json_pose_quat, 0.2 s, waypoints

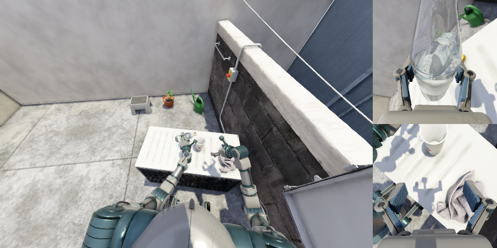R 504 -150 849, 42 40 -82, 69 -72 0, 96. L 652 98 752, 96 19 -19, -2 -63 -78, 62. Base. Head 8 52. Camera 86 9 1655, 61 9 -79, 14 -99 0
{"right": {"position": [0.504, -0.150, 0.849], "rotation": [0.112, -0.883, -0.357, -0.282], "gripper": 0.096}, "left": {"position": [0.652, 0.098, 0.752], "rotation": [0.337, -0.722, 0.269, -0.541], "gripper": 0.062}, "base": [0.000, 0.000, 0.000], "head": [0.139, 0.908]}

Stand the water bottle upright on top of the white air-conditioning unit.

{"right": {"position": [0.504, -0.150, 0.850]}, "left": {"position": [0.653, 0.109, 0.751], "rotation": [0.281, -0.747, 0.229, -0.558], "gripper": 0.059}}
